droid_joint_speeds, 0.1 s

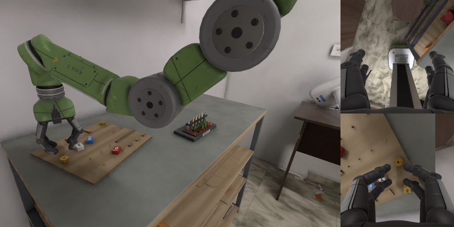R joints 11 19 15 74 128 133 75, 561 -302 57, 3 -5 -100, 72 70 -1, 25, tips 18 -20 147, 18 20 146, -18 20 147, -18 -20 146. L joints -18 -23 86 55 106 163 -146, 453 80 190, 0 0 -100, 0 -100 0, 126, tips 18 74 147, 18 -74 147, -18 -74 147, -18 74 147. Torso joints 804. Base. Camera 190 102 357, 13 -92 -37, -99 -16 6

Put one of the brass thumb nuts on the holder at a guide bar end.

[-0.02, 0.01, -0.02, -0.02, 0.02, -0.04, 0.05, 0.80, 0.000, 0.000, 0.000, 0.000, 0.000, 0.000, 0.000, 0.000, 0.000, 0.000, 0.000, 0.000, 0.01, 0.01, -0.01, 0.00, 0.01, 0.00, 0.00, 0.00, 0.000, 0.000, 0.000, 0.000, 0.000, 0.000, 0.000, 0.000, 0.000, 0.000, 0.000, 0.000, 0.000, 0.000, 0.000, 0.00]
